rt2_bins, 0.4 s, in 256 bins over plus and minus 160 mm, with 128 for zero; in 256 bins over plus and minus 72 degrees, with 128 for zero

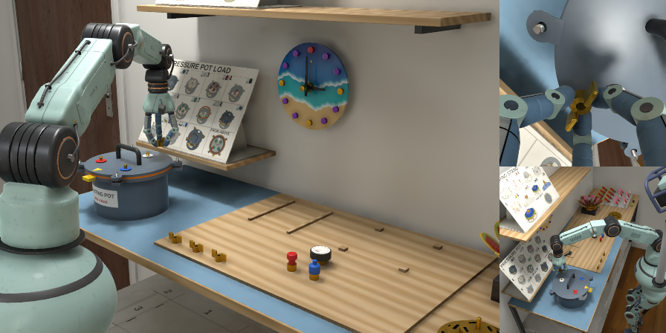R 565 352 193, -1 0 -100, -44 90 0, 13, tips 0 -16 146, 11 7 146, -12 6 146. Base. Camera -559 -1048 658, 70 65 -29, 68 -74 0

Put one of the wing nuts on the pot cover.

0 128 128 128 128 128 128 255 128 128 128 128 128 128 128 128 128 127 174 128
